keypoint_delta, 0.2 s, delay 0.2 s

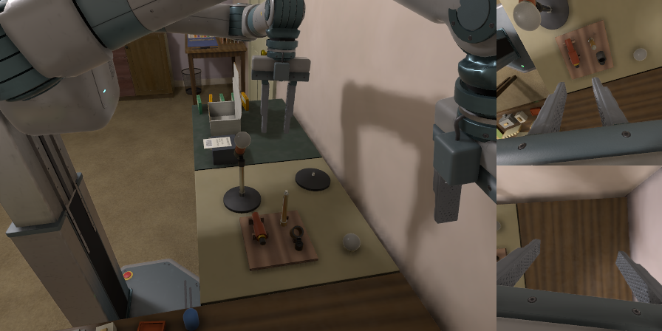R 248 263 198, 28 96 -4, -5 -3 -100, 128. L 67 347 651, -4 99 -15, 100 3 -1, 44. Base. Camera 1494, 0 58 81, 100 0 0

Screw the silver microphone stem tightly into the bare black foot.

L525602492506501529507504517 B500500500
